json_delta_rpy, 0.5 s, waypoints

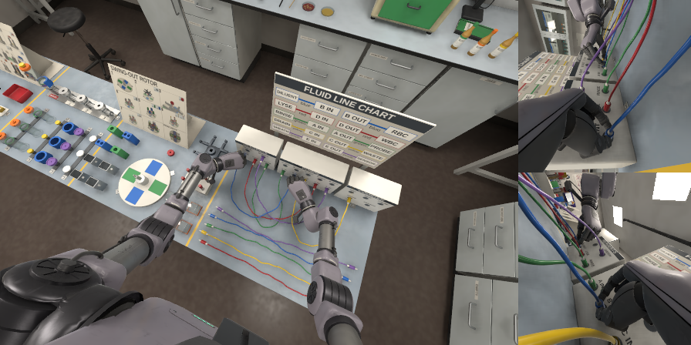R 549 4 56, 75 29 -59, 19 77 61, 1, tips 14 36 124, 21 58 125, 5 45 63, -12 43 56, -28 40 51. L 545 270 58, 74 3 -67, -24 94 -22, 0, tips 10 -36 124, 21 -56 126, 5 -45 63, -12 -43 56, -28 -40 51. Base. Camera 209 23 925, 33 15 -93, 42 -91 0

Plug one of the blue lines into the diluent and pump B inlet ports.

{"right": {"position": {"x": 14.8, "y": 0.8, "z": 7.0}, "rotation": {"roll": 0.1, "pitch": -0.7, "yaw": -0.1}, "grip": 0.00, "thumb": {"thumb_x": 4.9, "thumb_y": 23.3, "thumb_z": -9.2}, "index": {"index_x": -2.0, "index_y": -21.0, "index_z": -10.0}, "middle": {"middle_x": 0.0, "middle_y": -0.5, "middle_z": 0.3}, "ring": {"ring_x": 0.2, "ring_y": -0.5, "ring_z": 0.2}, "little": {"little_x": 0.4, "little_y": -0.8, "little_z": 0.7}}, "left": {"position": {"x": 15.4, "y": -1.4, "z": 5.8}, "rotation": {"roll": 0.0, "pitch": -0.8, "yaw": 0.0}, "thumb": {"thumb_x": 7.2, "thumb_y": -24.0, "thumb_z": -10.0}, "index": {"index_x": -2.0, "index_y": 24.0, "index_z": -12.0}, "middle": {"middle_x": 0.0, "middle_y": 0.2, "middle_z": 0.2}, "ring": {"ring_x": 0.0, "ring_y": 0.0, "ring_z": 0.1}, "little": {"little_x": 0.2, "little_y": 0.2, "little_z": -0.3}}}
